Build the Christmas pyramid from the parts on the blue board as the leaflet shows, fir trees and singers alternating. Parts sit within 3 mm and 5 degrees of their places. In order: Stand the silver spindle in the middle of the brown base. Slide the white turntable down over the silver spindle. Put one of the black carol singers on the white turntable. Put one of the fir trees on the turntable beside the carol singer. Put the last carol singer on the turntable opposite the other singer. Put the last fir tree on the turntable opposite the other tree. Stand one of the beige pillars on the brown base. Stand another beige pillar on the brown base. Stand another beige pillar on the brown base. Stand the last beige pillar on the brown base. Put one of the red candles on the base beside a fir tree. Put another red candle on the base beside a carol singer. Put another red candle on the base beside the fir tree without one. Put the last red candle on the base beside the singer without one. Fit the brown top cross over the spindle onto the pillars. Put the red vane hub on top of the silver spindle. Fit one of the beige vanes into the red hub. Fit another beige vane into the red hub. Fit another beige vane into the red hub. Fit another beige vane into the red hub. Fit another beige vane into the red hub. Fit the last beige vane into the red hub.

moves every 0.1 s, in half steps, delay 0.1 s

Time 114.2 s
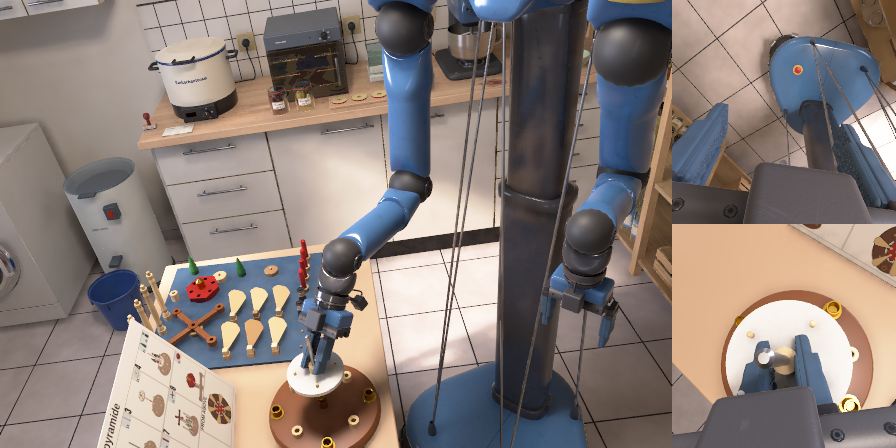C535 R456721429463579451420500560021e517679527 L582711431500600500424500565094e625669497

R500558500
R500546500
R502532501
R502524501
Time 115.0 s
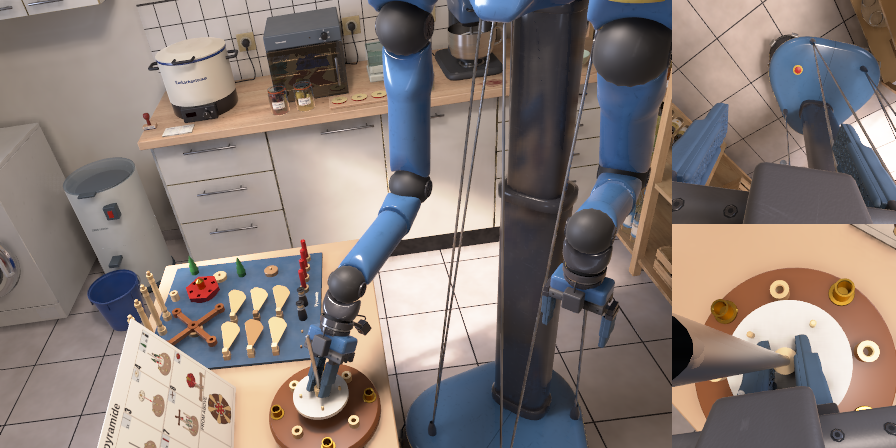C535 R455737429463579451420500560021e517679526 L582711431500600500424500565094e625669497

R500504500503500499512
hold
R502504501500500500500
hold
hold
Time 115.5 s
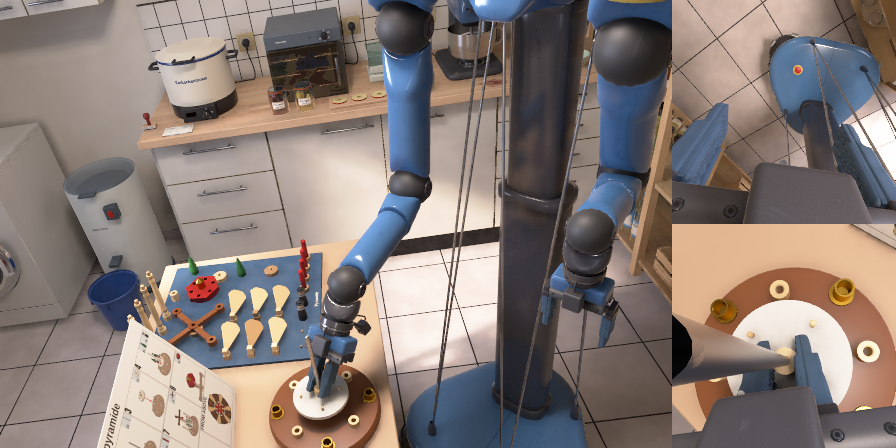C535 R455737429463579451420500560021e517679526 L582711431500600500424500565094e625669497

hold
R500502500
hold
hold
hold
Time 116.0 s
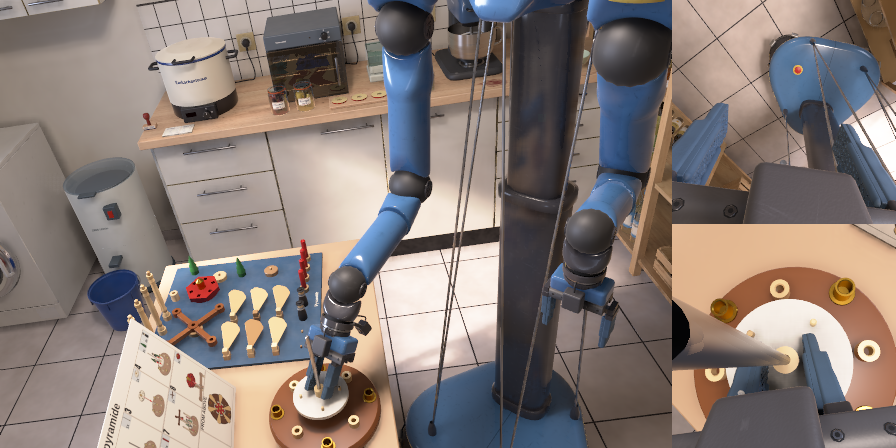C535 R456737429463579451420500560033e517679526 L582711431500600500424500565094e625669497

R505488509
R512474517
R517464521
R518460523
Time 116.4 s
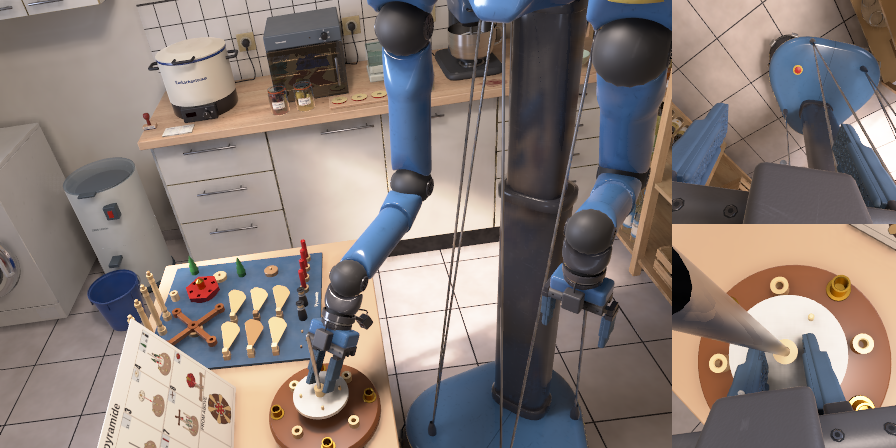C535 R457734432463579452420500560033e518679528 L582711431500600500424500565094e625669497

R517460525
R515464524500498500507
R509474528502494501500
R499484537504488500500
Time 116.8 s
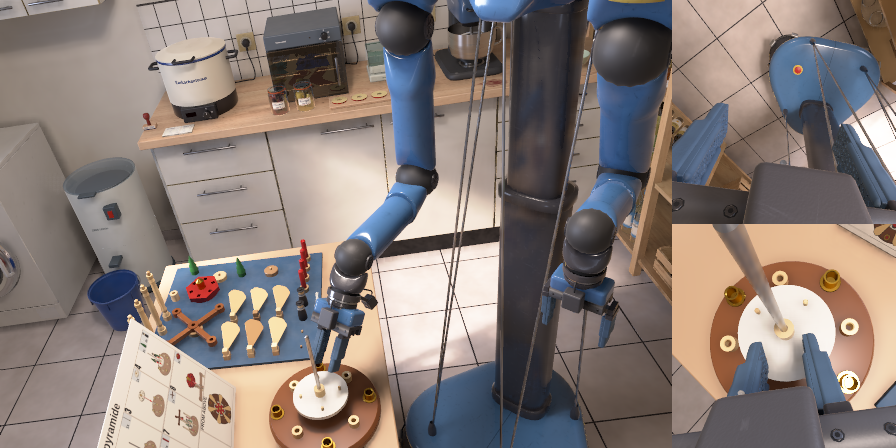C535 R461725437464579451419500559033e522679534 L582711431500600500424500565094e625669497

R486494551505480498500
R478504563507472499500
R477508571509468500500
R476506573509466500500
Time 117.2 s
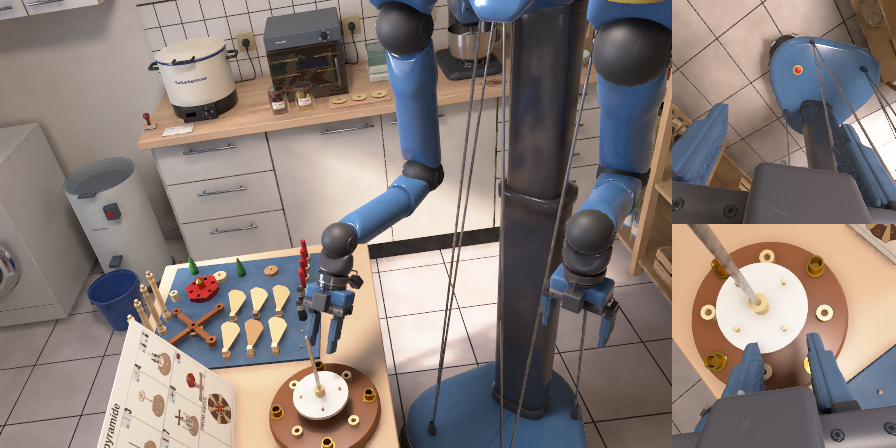C535 R458725449473582450410498544040e526679539 L582711431500600500424500565094e625669497

R476506573507464499500
R475506574507464499500
R473506574509466500500
R474508572511466500500
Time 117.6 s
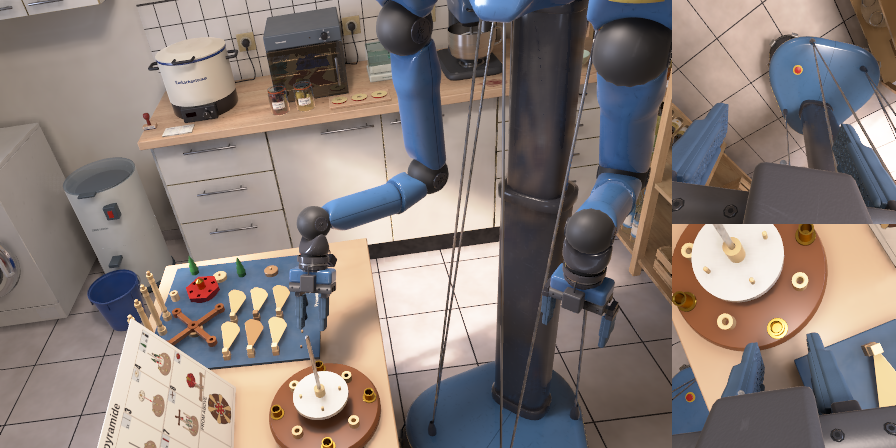C535 R452726466488585448402497519040e529679537 L582711431500600500424500565094e625669497

R473508574511466500500
R474508576509466500500
R474506576509466500500
R474506576509466500500
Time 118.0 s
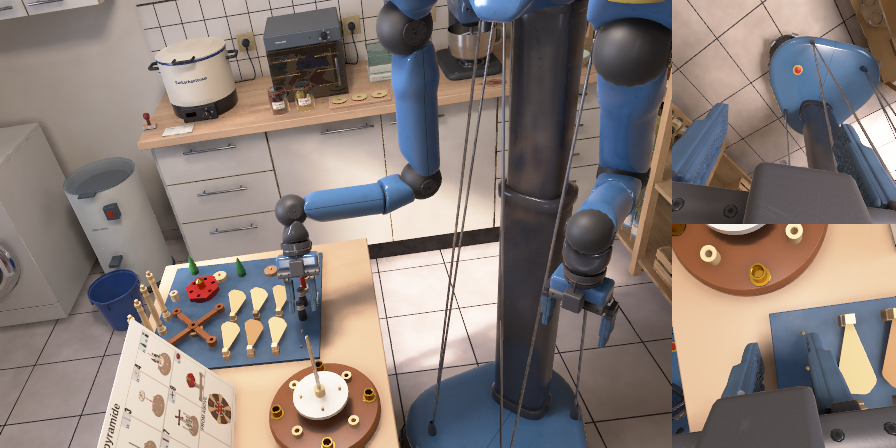C535 R447727483501588452400497492040e524679533 L582711431500600500424500565094e625669497

R473508575512466499500
R473510574512466499500
R476516568511464500500
R481522557511466500500
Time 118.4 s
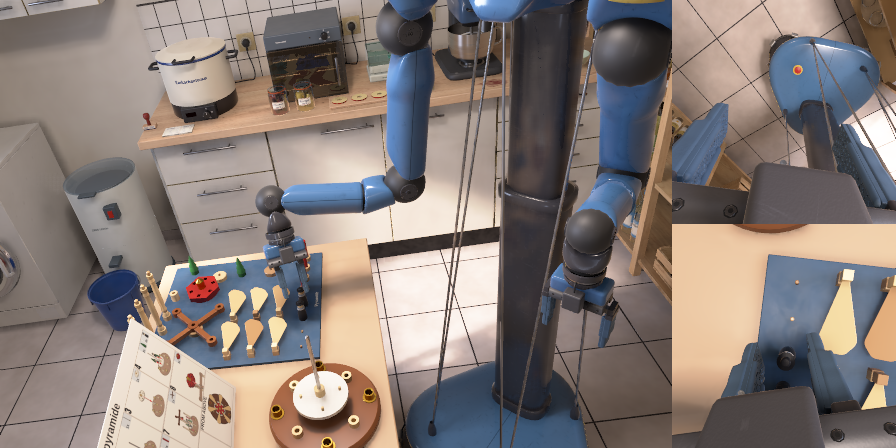C535 R441729499513591460406499466040e514679531 L582711431500600500424500565094e625669497

R489528534508474501500
R495530515505480502500
R500520504
hold
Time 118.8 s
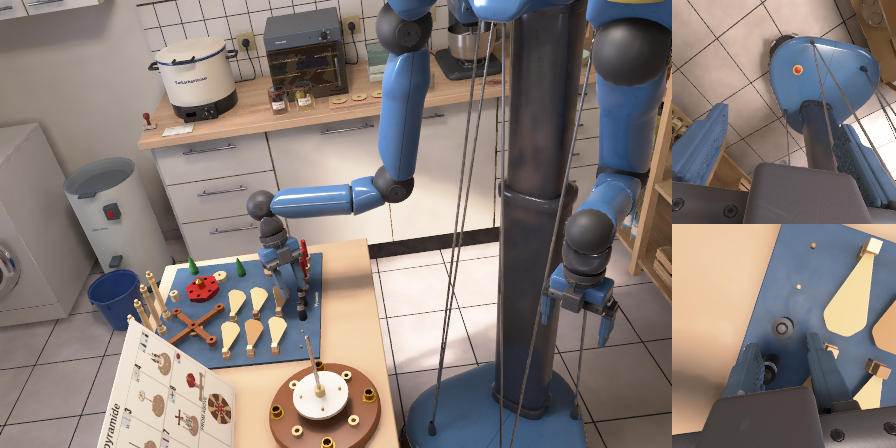C535 R439735506519592467414500449040e508679531 L582711431500600500424500565094e625669497

R500500500
hold
R500502500
R502512496
R506524492
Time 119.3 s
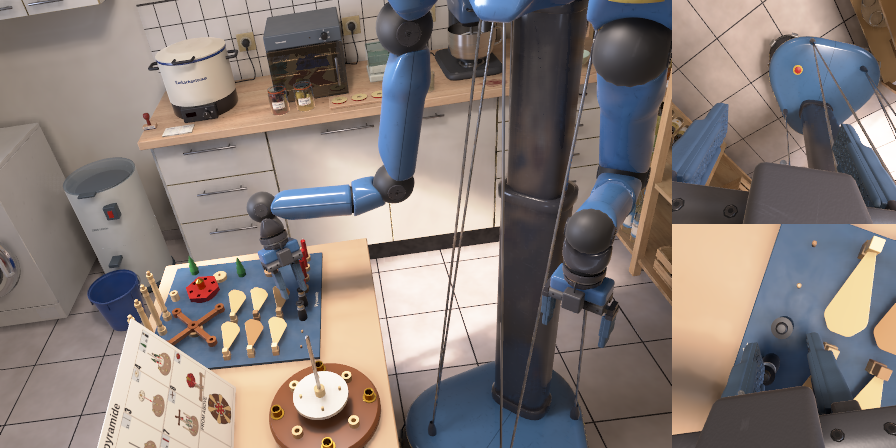C535 R439736506519593468414500450040e508679531 L582711431500600500424500565094e625669497

R508536486
R510544483
R509542484
R508536488
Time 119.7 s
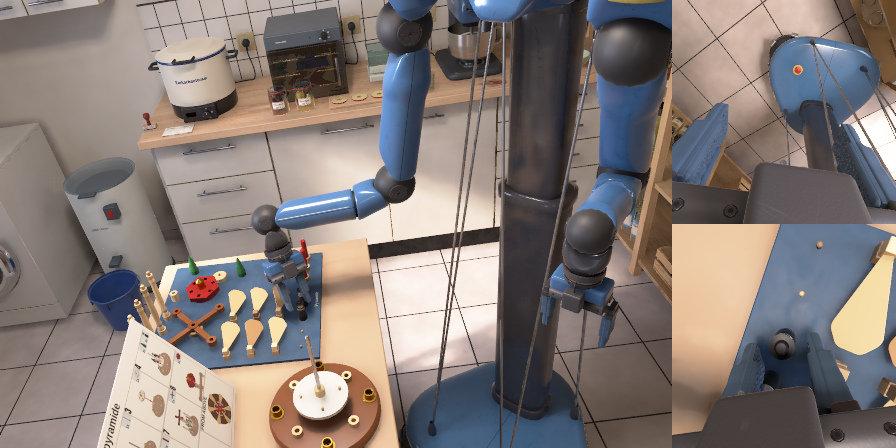C535 R441745503519593468414500449040e508679530 L582711431500600500424500565094e625669497

R507530490
R504522491
R502512496
hold
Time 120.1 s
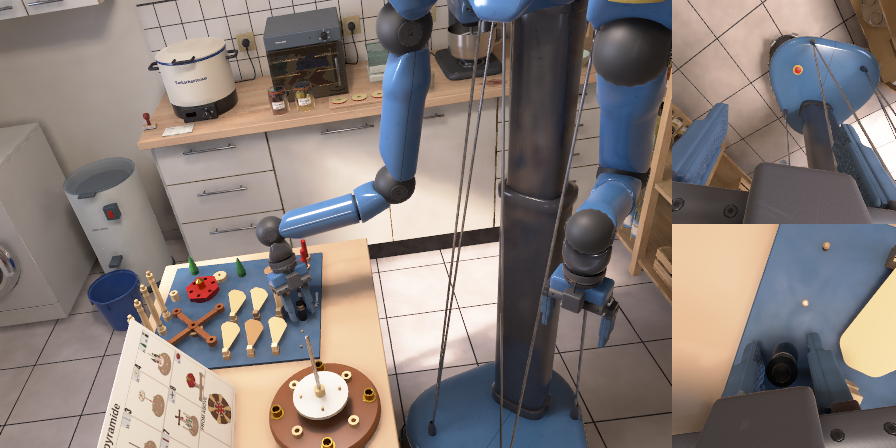C535 R442751500519593468414500450040e508679530 L582711431500600500424500565094e625669497

hold
R500500500500500500460
hold
hold
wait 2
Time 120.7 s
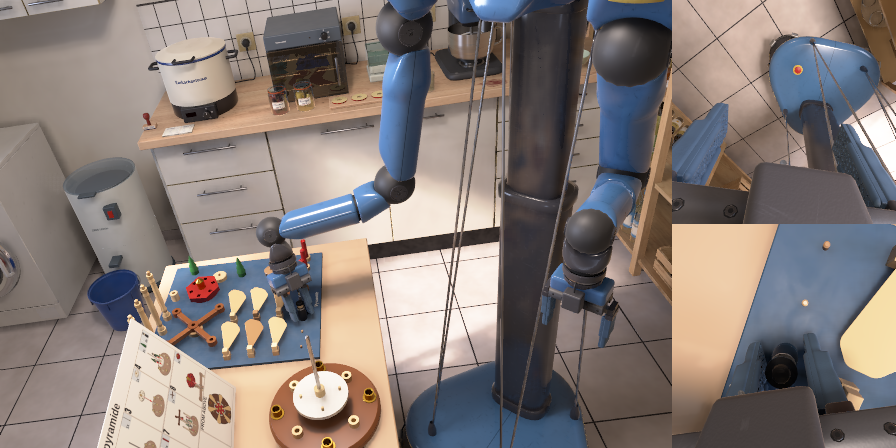C535 R442751500519593468414500450027e508679530 L582711431500600500424500565094e625669497

hold
hold
hold
R501484498
R502468496
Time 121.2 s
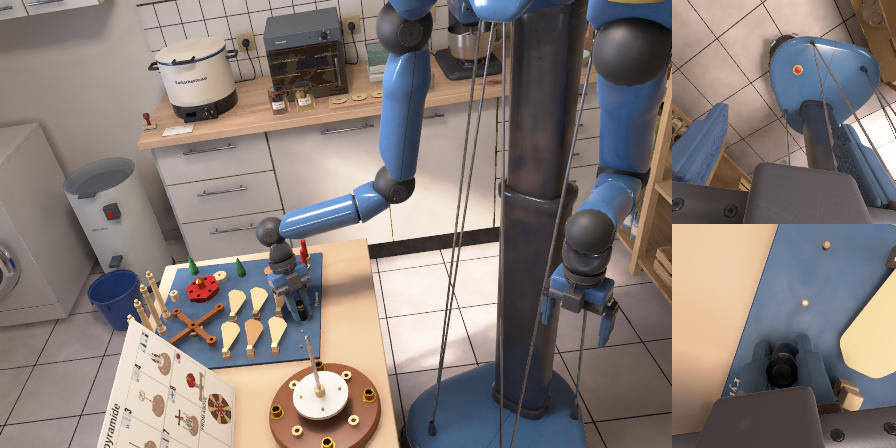C535 R442751500519593468414500450024e508679530 L582711431500600500424500565094e625669497

R501464487500496500500
R502468472500490500500
R502470446500482500500
R503474425501474498500
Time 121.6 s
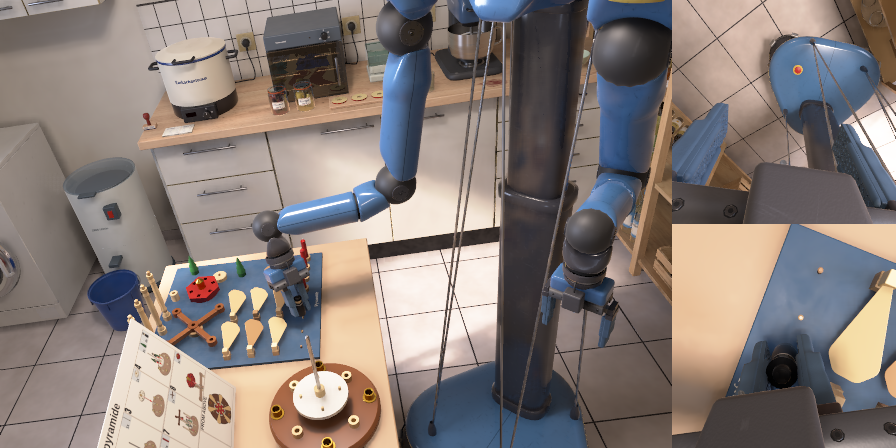C535 R443743496520593469417500445024e509679530 L582711431500600500424500565094e625669497

R503474411501470498500
R501472404498470499500
R502470402498470499500
R504470403498468499500
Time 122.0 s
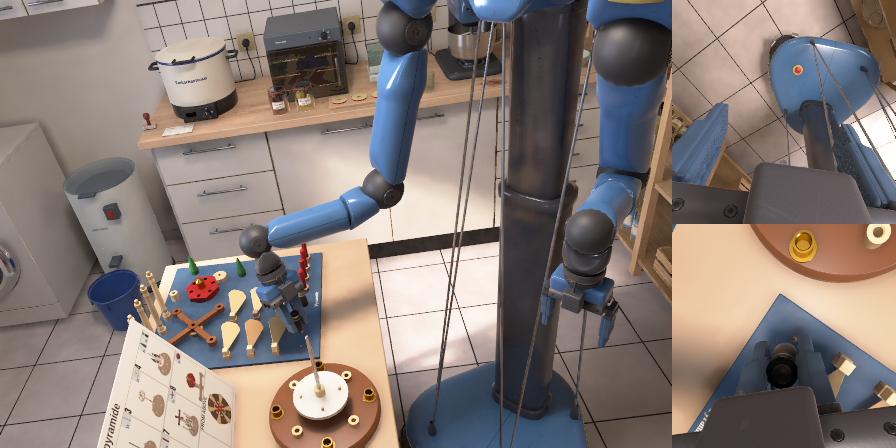C535 R443737476527593475431501427024e501677524 L582711431500600500424500565094e625669497

R503470405498468499500
R503470405500468500500
R501470404499468502500
R501472404498468499500
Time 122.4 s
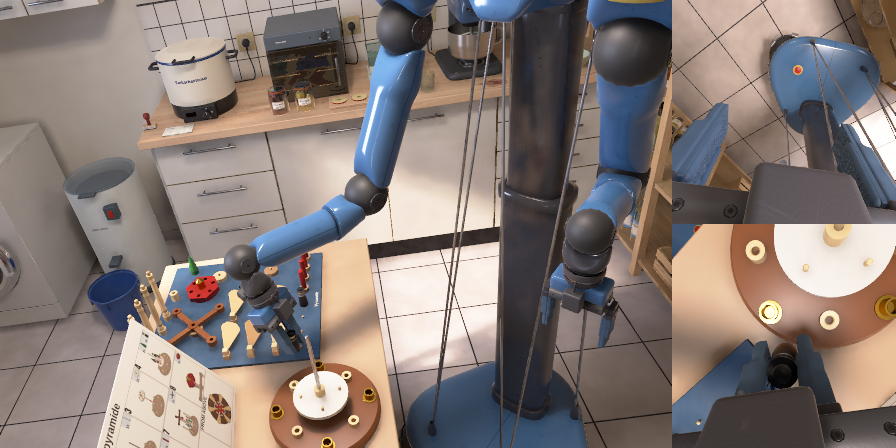C535 R444731454533593483452501413024e491672512 L582711431500600500424500565094e625669497

R502474407498470499500
R504478412499470502500
R509498432500470500500
R514520454500472500500
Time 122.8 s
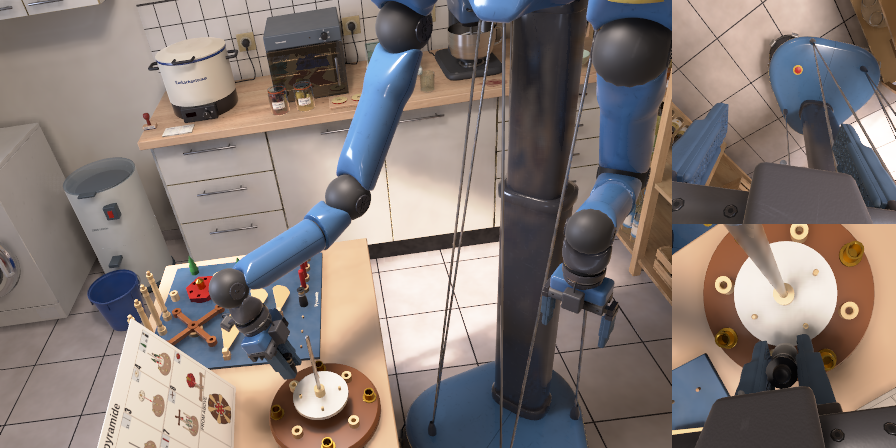C535 R445726434536593491474500403024e482663496 L582711431500600500424500565094e625669497

R515532476497478501500
R515532491497486501500
R509518500500494500500
R502504501
